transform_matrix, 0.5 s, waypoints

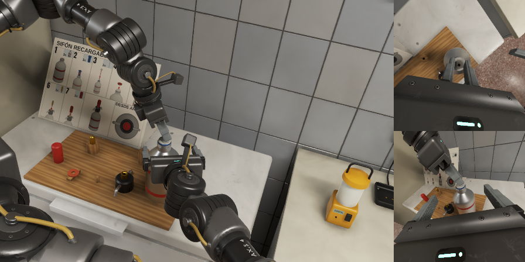R 505 -105 257, 56 78 -26, 81 -58 0, 110. L 563 -25 237, 33 -19 -93, -50 -87 0, 22. Base. Camera -7 -607 842, 62 52 -58, 69 -72 10
right matrix: 0.154 0.811 0.564 0.505 0.209 -0.585 0.784 -0.105 0.966 -0.003 -0.260 0.257; gripper: 0.110
left matrix: 0.803 -0.499 0.325 0.563 -0.462 -0.867 -0.187 -0.025 0.375 0.000 -0.927 0.237; gripper: 0.022
base: 0.000 0.000 0.000

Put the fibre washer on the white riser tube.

right matrix: 0.154 0.811 0.564 0.504 0.209 -0.585 0.784 -0.105 0.966 -0.002 -0.260 0.258
left matrix: 0.874 -0.346 0.341 0.510 -0.322 -0.938 -0.127 0.046 0.364 0.001 -0.932 0.237; gripper: 0.054
